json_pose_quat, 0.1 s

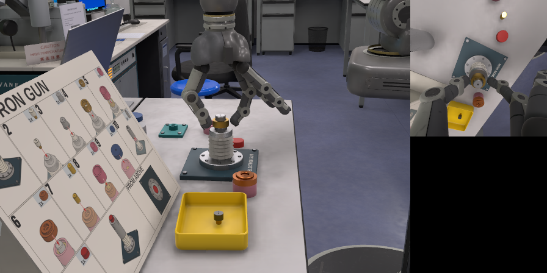R 389 488 109, 0 0 -100, -85 -53 0, 38, tips 0 -32 176, 30 122 159, 0 30 178, -30 125 157. Camera 109 1430 427, 30 -89 -34, -95 -31 -2
{"arm": {"position": [0.389, 0.488, 0.109], "rotation": [0.002, 0.875, -0.484, 0.000], "gripper": 0.038, "thumb": [0.000, -0.032, 0.176], "index": [0.030, 0.122, 0.159], "middle": [0.000, 0.030, 0.178], "ring": [-0.030, 0.125, 0.157]}}

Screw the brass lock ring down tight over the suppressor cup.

{"arm": {"rotation": [0.002, 0.875, -0.485, 0.000], "gripper": 0.027, "thumb": [0.000, -0.026, 0.176], "index": [0.030, 0.124, 0.157], "middle": [0.000, 0.025, 0.178]}}
